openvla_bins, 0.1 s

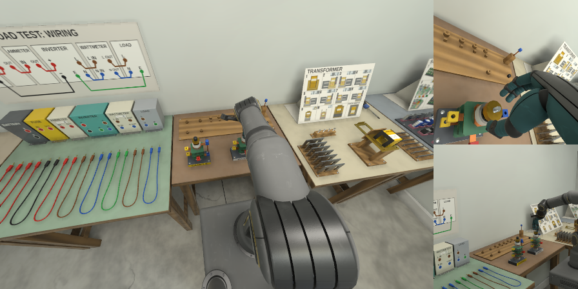R 130 -55 616, 0 62 79, 51 -68 53, 43, tips 13 12 104, 20 67 105, 5 67 105. Base. Head -10 52. Camera 613, 0 -62 -79

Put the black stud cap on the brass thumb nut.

135 124 124 128 124 122 128 128 130 128 128 126 128 128 126 128 128 128 128 128 128
